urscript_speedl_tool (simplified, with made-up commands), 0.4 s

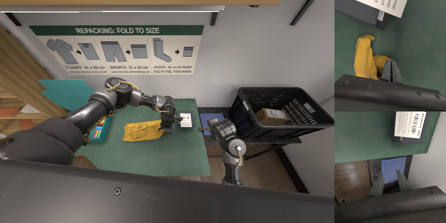R 266 628 318, 9 88 46, -27 -42 86, 35. L 1 723 349, -1 100 9, 10 9 -99, 2. Base. Head 6 54. Camera 768, 0 81 58, 100 0 0

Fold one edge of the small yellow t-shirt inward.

right: speedl(in_tool([0.000, 0.000, 0.000, 0.00, 0.00, 0.00]), a=5)
right: rq_move(175)
left: speedl(in_tool([0.008, 0.007, -0.002, 0.01, -0.01, 0.00]), a=5)
left: rq_move(255)
set_base([0.000, 0.000, 0.000])
set_head([0.00, 0.00])
